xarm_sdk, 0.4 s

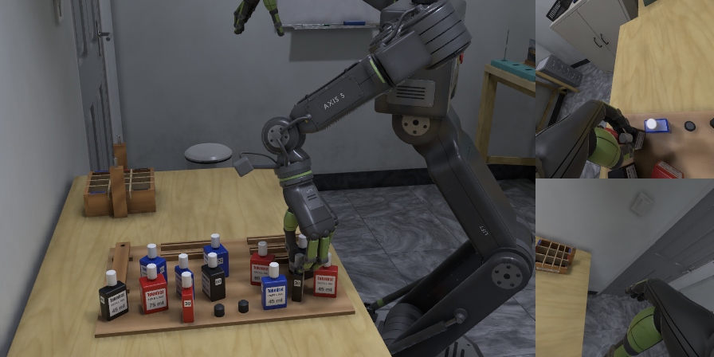R 423 52 386, 0 0 -100, 100 0 0, 96, tips 15 -12 123, 21 106 124, 4 106 125, -13 107 122, -28 104 102. L 119 631 81, 19 -10 -98, 86 -46 21, 12, tips 15 -34 123, 23 -61 125, 6 -61 125, -10 -40 64, -21 -39 58. Base. Camera -165 1526 611, 33 -87 -37, -93 -36 0
right.set_servo_cartesian([423.1, 51.9, 385.7, -179.9, 0.1, 90.0])
right.set_gripper_position(850)
right.move_thumb(15.0, -12.0, 123.1)
right.move_index(21.1, 105.7, 124.2)
right.move_middle(4.0, 106.3, 125.3)
right.move_ring(-12.5, 106.7, 121.6)
right.move_little(-28.1, 104.4, 102.2)
left.set_servo_cartesian([119.2, 630.8, 81.2, 167.6, -0.4, 61.7])
left.set_gripper_position(109)
left.move_thumb(15.4, -34.0, 123.3)
left.move_index(23.5, -61.4, 124.6)
left.move_middle(6.3, -61.3, 124.8)
left.move_ring(-9.5, -39.7, 64.2)
left.move_little(-20.9, -38.6, 57.9)
base.move(0.0, 0.0, 0.0)

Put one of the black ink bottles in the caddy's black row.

right.set_servo_cartesian([423.4, 52.0, 385.8, -179.9, 0.1, 90.0])
right.move_thumb(14.9, -12.0, 123.1)
left.set_servo_cartesian([119.6, 630.7, 81.1, 167.6, -0.4, 61.7])
left.set_gripper_position(0)
left.move_thumb(16.0, -43.0, 121.5)
left.move_index(22.7, -58.1, 123.8)
left.move_middle(6.3, -58.0, 123.4)
left.move_ring(-9.6, -40.3, 63.1)
left.move_little(-20.6, -39.1, 56.5)
base.move(0.1, 0.0, 0.0)
